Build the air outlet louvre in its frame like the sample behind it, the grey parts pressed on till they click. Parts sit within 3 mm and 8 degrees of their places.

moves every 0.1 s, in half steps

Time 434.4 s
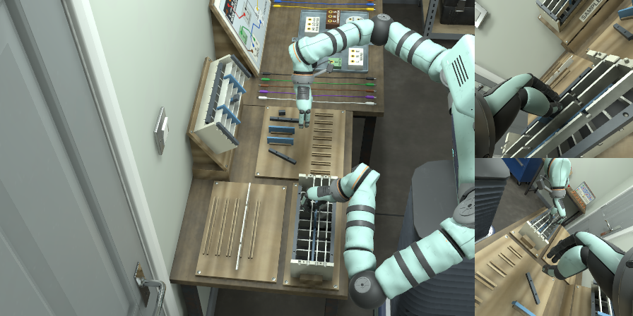C550 R532837567500600500487500401014t512526604i518553606m503553605e593805628 L533862507483598504598517487000t512467604i518456605m503455605e560837428

L501498498t500501499i500498500m500498500
Lt500501500i500498500m500498500
Lt500505500i500493500m500494500
L500496500t500506500
L500488500
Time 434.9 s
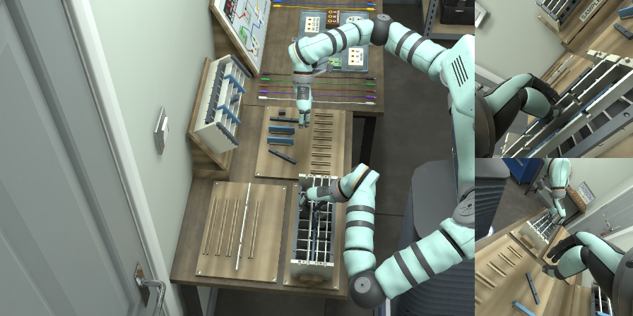C550 R532837567500600500487500401014t512526604i518553606m503553605e593805628 L533862507483599503598517487009t512471604i518450605m503450605e560837428

L501478498t500503501
L494468499
L479462501
L450466506
L424476508
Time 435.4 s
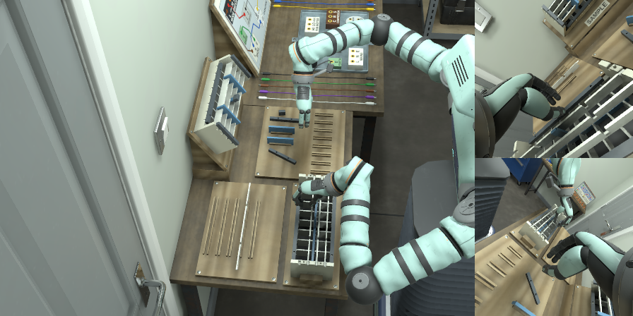C550 R532837567500600500487500401014t512526604i518553606m503553605e593805628 L526855507483599503598517487014t512474605i518448605m503448605e557832429

L410488508499500502500
L406494508
L408496509
L407496510e485480528
L408506509e485482533
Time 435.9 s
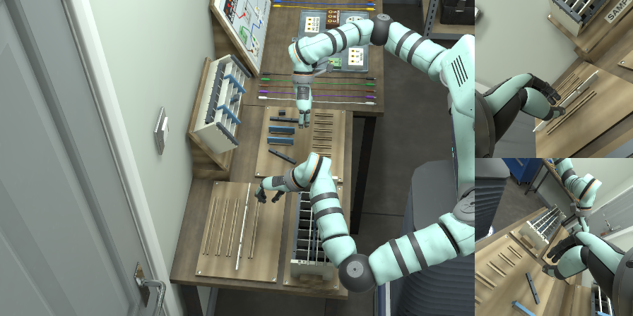C550 R532837567500600500487500401014t512526604i518553606m503553605e593805628 L500853510484599503598517487014t512474605i518447605m503448605e553827435

L415520508e490492537
L439548505498500504500
L465568502
L487564500501500503500
L498548499
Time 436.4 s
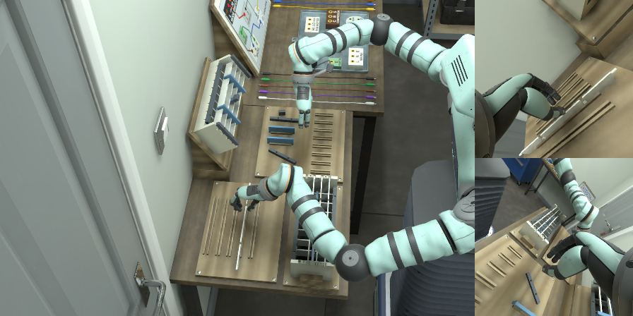C550 R531837567500600500487500401014t512526604i518553606m503553605e593805628 L485867512483598502598517487014t512474605i518447605m503448605e553830442

L503524499
hold
hold
hold
L503506499t501493500i500506500m500504501
